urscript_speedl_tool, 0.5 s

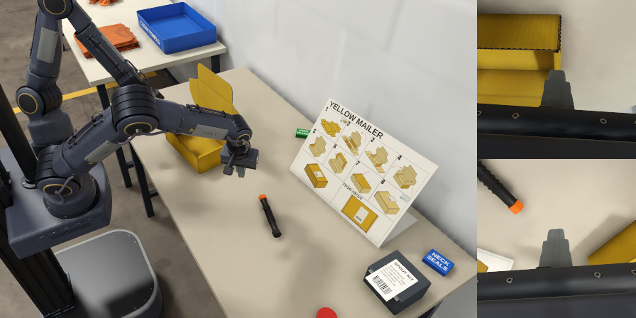R 8 856 881, 6 97 23, -96 0 27, 0. L -282 856 1203, 43 87 26, -52 0 85, 0. Base. Camera 972, 0 67 74, 100 0 0

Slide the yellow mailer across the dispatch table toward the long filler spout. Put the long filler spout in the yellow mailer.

speedl(in_tool([0.113, -0.159, -0.013, -0.17, -0.02, -0.67]), a=5) # right
rq_move(255) # right
speedl(in_tool([0.000, -0.001, 0.000, 0.00, 0.00, 0.00]), a=5) # left
rq_move(255) # left
set_base([0.000, 0.000, 0.000])
